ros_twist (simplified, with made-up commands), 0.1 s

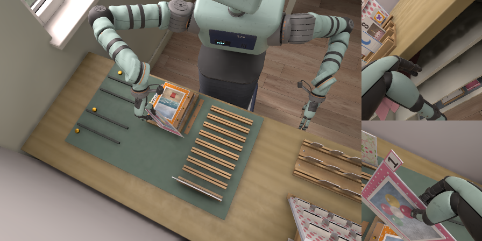R 528 -225 983, -15 34 -93, 85 -43 -30, 0, tips 13 32 104, 17 45 105, 3 44 105. L 287 383 720, -1 0 -100, -100 0 1, 81, tips 13 10 103, 18 -89 104, 3 -90 105. Base. Camera 833 64 1832, -33 -19 -92, -27 96 -10

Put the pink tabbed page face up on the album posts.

right_twist: {linear: {x: -0.073, y: -0.111, z: 0.001}, angular: {x: 0.48, y: 0.34, z: -0.47}}
right_gripper: {position: 0.000}
right_thumb: {thumb_x: 0.000, thumb_y: 0.000, thumb_z: 0.000}
right_index: {index_x: 0.000, index_y: 0.000, index_z: 0.000}
right_middle: {middle_x: 0.000, middle_y: 0.000, middle_z: 0.000}
left_twist: {linear: {x: -0.001, y: -0.003, z: 0.002}, angular: {x: 0.00, y: 0.00, z: 0.00}}
left_gripper: {position: 0.081}
left_thumb: {thumb_x: 0.000, thumb_y: 0.000, thumb_z: 0.000}
left_index: {index_x: 0.000, index_y: 0.000, index_z: 0.000}
left_middle: {middle_x: 0.000, middle_y: 0.000, middle_z: 0.000}
cmd_vel: {linear: {x: 0.000, y: 0.000}, angular: {z: 0.00}}
